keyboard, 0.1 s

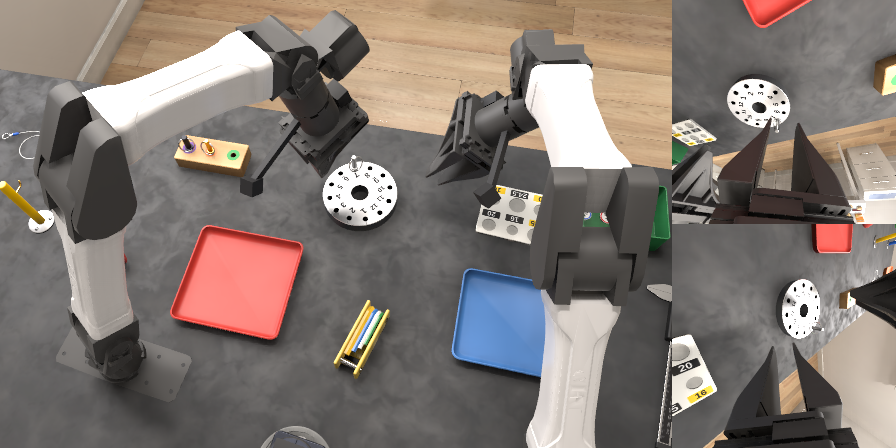R 96 753 476, -66 74 11, -73 -67 15, 23. L -86 736 492, 18 97 18, -65 -1 76, 32. Camera 1637, -7 88 47, 100 7 0

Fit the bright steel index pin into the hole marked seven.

esc
